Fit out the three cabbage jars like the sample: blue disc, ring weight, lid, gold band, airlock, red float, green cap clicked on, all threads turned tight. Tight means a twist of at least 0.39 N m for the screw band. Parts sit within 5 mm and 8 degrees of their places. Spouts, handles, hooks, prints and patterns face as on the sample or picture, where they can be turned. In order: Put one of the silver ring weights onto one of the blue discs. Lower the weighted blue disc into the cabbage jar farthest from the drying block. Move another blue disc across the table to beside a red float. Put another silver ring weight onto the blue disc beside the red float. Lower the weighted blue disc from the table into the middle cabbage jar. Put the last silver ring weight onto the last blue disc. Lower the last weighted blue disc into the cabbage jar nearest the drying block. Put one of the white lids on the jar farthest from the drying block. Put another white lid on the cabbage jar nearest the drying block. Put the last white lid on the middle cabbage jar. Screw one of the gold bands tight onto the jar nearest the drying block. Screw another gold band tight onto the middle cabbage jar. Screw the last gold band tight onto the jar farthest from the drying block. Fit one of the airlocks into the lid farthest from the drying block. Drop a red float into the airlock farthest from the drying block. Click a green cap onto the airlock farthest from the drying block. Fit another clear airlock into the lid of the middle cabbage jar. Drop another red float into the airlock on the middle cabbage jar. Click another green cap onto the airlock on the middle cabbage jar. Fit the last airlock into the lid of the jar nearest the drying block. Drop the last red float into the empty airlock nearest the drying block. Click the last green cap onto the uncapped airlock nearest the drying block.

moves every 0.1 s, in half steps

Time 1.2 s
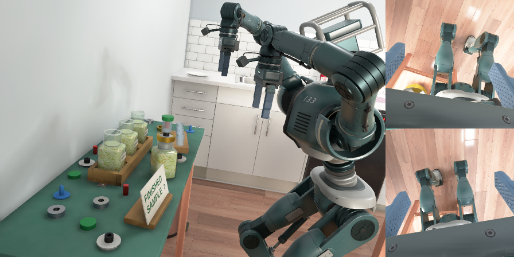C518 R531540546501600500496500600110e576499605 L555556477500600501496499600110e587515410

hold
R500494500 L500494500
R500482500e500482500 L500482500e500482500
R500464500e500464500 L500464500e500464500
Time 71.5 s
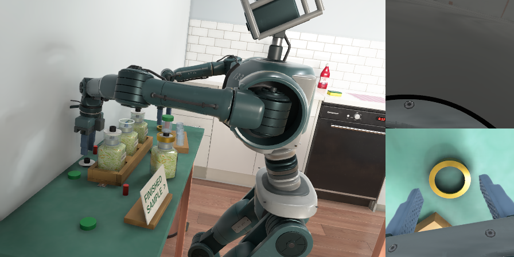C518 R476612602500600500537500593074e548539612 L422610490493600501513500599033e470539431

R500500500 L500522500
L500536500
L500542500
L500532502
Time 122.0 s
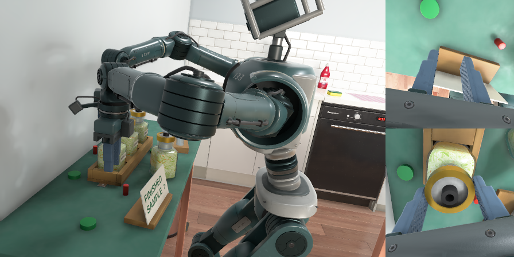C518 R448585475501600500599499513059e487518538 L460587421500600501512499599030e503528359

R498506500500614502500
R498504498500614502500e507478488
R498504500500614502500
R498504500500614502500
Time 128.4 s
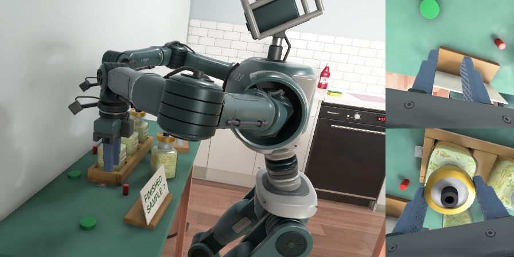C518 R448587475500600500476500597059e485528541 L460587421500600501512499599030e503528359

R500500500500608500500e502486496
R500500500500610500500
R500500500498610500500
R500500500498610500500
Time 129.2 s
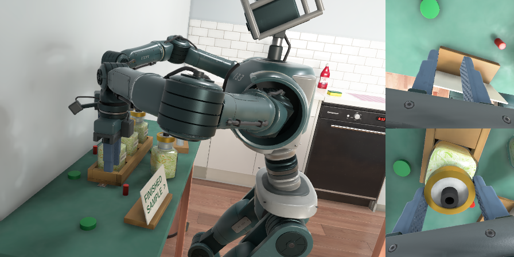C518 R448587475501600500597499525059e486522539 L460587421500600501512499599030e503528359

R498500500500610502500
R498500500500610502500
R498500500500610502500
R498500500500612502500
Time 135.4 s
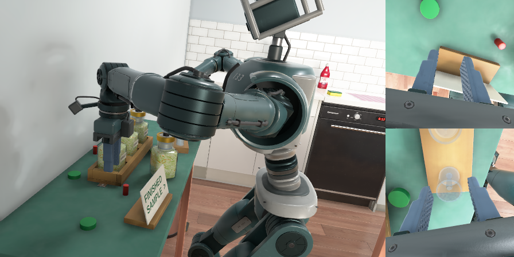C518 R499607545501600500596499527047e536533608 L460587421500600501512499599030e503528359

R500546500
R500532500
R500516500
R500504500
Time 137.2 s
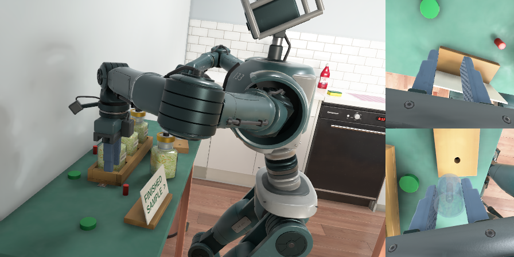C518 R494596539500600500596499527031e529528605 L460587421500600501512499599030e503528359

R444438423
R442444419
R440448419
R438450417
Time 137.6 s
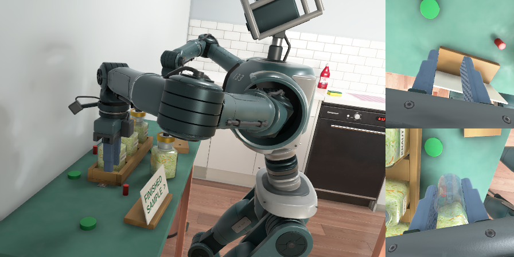C518 R482584523501600501596499527031e512518591 L460587421500600501512499599030e503528359

R438452417
R436454415e444470418
R436458417e450474414
R436460415e455480412
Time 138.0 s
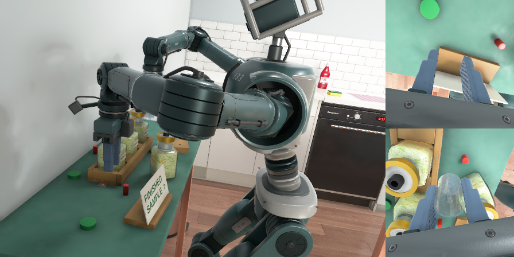C518 R469575505501600501596499527031e500512573 L460587421500600501512499599030e503528359

R436462415e459488409
R434466413e463492405
R434470413e467498401
R438480419e473504402
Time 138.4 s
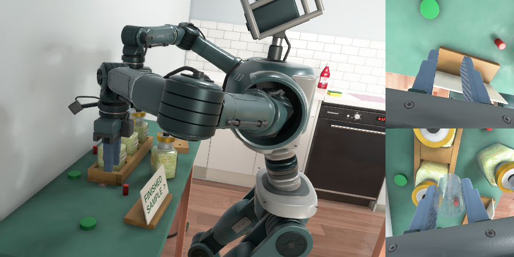C518 R456567487501600500596499527031e492510553 L460587421500600501512499599030e503528359

R445492428
R462506451
R478514472
R491514491
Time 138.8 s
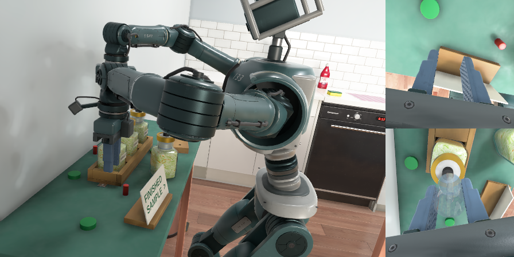C518 R448568476501600500596499527031e489513539 L460587421500600501512499599030e503528359

hold
hold
hold
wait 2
R498498502
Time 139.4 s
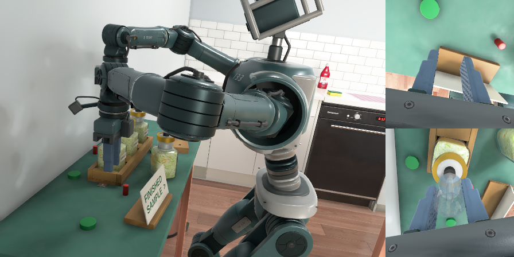C518 R448569475501600500596499527031e489513538 L460587421500600501512499599030e503528359

hold
hold
hold
R500510498
R502520496
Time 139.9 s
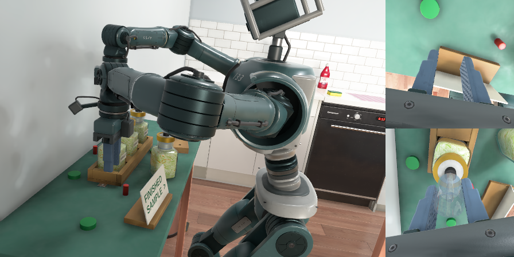C518 R447570475501600500596499527031e489514538 L460587421500600501512499599030e503528359

R502526496
R500524498
R500526500
R500528500
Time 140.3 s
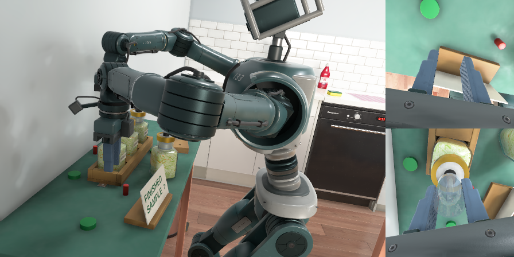C518 R448574475500600500596500527031e488516539 L460587421500600501512499599030e503528359

R500540500500500498500
R500552500
R500556500502500494500
R502558500
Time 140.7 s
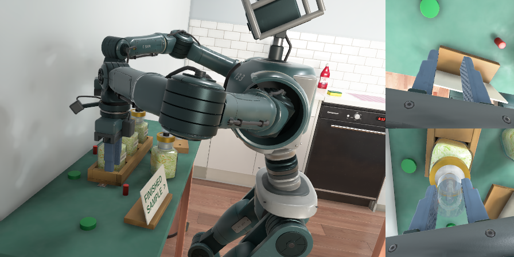C518 R448577475501600500597499526031e487518538 L460587421500600501512499599030e503528359

R502550500
hold
hold
R500536500
R500524500500500498500
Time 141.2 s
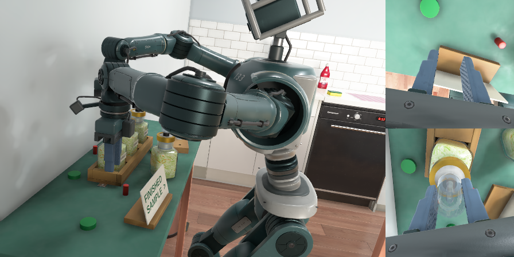C518 R448577475501600500597499526031e487518538 L460587421500600501512499599030e503528359

R500514500
R500504500500500500510
R500502500
hold
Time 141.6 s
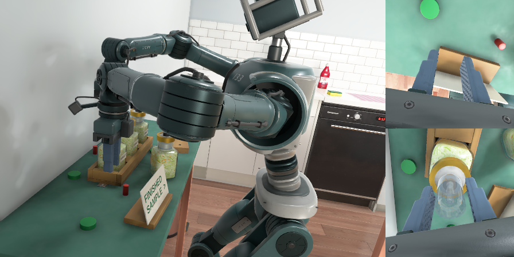C518 R448578475501600500597499526041e487518539 L460587421500600501512499599030e503528359

hold
hold
hold
R500488500 L502496506
R500472500 L503492514
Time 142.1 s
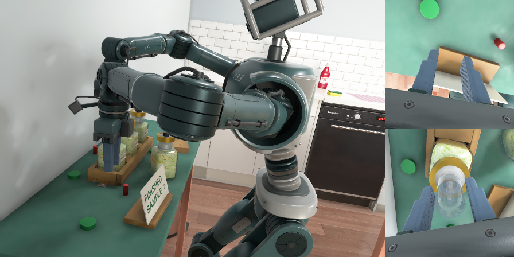C518 R448577475501600500597499526041e487517539 L460587421500600501512499599030e503528359

R500450500 L503500534
R502438502500498500500 L506516553
R507442513500494500500 L509536569500502500500
R516458529500488500505 L510550577e446496552
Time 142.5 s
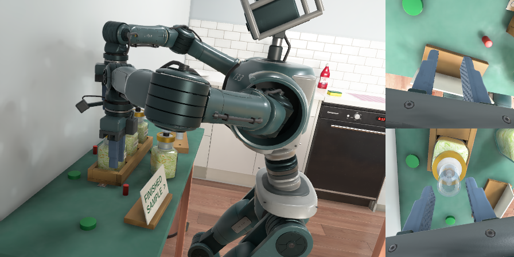C518 R448565476501600500596499528041e489513539 L461589431500600501512499599030e496527365

R530480554500480500500 L510560577
R542498577500470500500e521488590 L510562573500500500500
R551512592500466498500e528496604 L509560561
R553518594500464498500 L506556547
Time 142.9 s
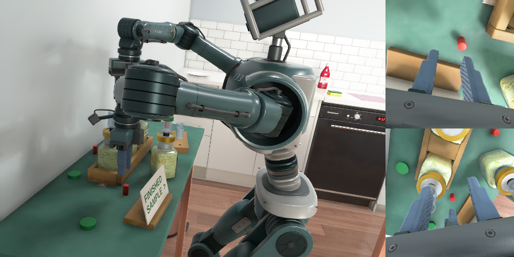C518 R456564490500600500589500546046e493510556 L463602446500600500513500599030e485529377

R555524594500464498500 L504544528
R555528594500462500500 L501530514
R555532594500462500500 L500512504
R553532594500464498500
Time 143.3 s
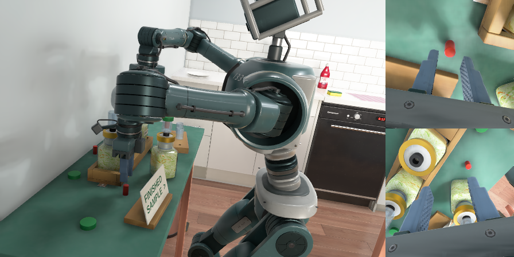C518 R467569510500600500574500568046e502514578 L464609450500600500513500599030e482531380

R553534594500464498500e562528585 L500500500
R553536592502464498500e568528581
R553538592502464500500e574534576
R553540592500466498500e583538573
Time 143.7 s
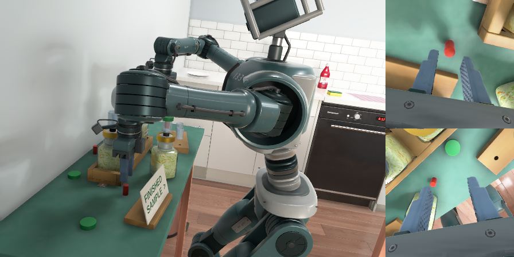C518 R478576530500600500554500584046e516521595 L464609450500600500513500599030e482531380

R551542590500466498500
R551544588500464500500
R551548588502464500500
R550550586502466500500
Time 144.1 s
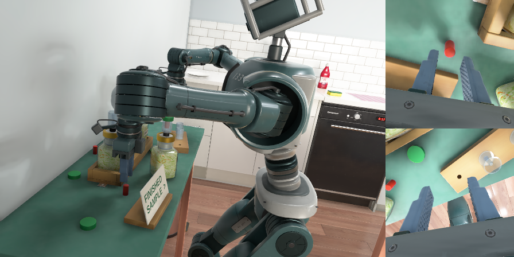C518 R489585548500600500531500595046e536531608 L464609450500600500513500599030e482531380

R544552578500470498500
R537552565500476498500
R523542542502484500500
R512530521502492500500
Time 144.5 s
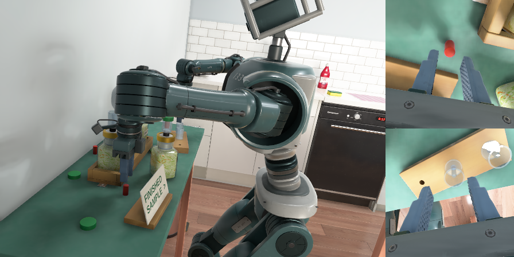C518 R496596562501600500514500599046e552538612 L464609450500600500513500599030e482531380

R503516508500496500500
hold
hold
hold
hold
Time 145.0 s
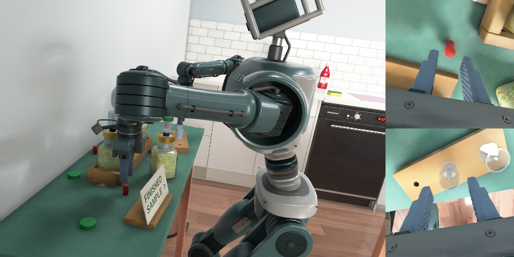C518 R497598563501600500512500599046e554539612 L464609450500600500513500599030e482531380

hold
R500500498
hold
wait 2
L500508500
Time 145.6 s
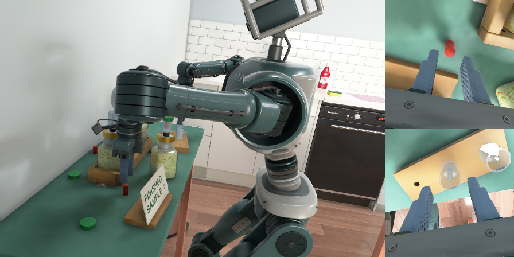C518 R497598563501600500512500599046e553539612 L464609450500600500513500599030e482531380

L500518500
L500530500
L500534500
L500526500
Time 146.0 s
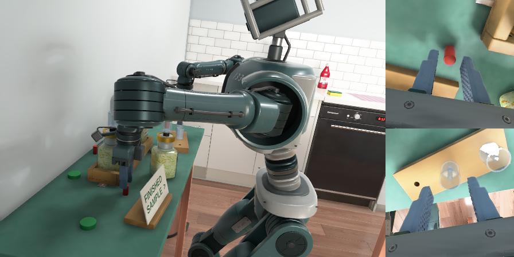C518 R497598563501600500512500599046e553539612 L464615450500600500513500599030e481534381

L502514500
hold
L500502500
L500500500500500500482
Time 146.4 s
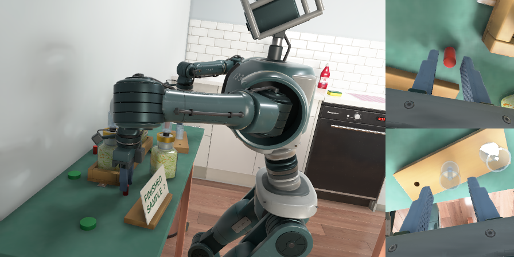C518 R497598563501600500512500599046e553539612 L464616450500600500513500599030e481535381

L500500500
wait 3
L500500500500500500495
hold
hold
L500490500
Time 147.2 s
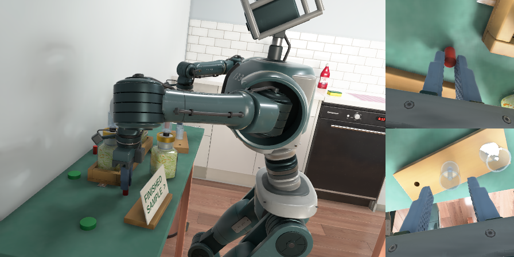C518 R497598563501600500512500599046e553539612 L464616450500600500513500599015e481535381

L500474500
L500450500
L500428500
L496410504e510454499
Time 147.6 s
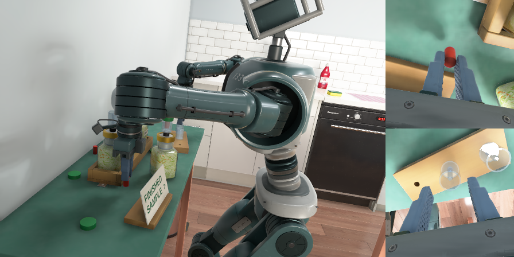C518 R497598563501600500512500599046e553539612 L464606450500600501513499599015e482531380

L493402510e508450507
L489398519e503452516
L484400525e500456522
L479402533e496456532
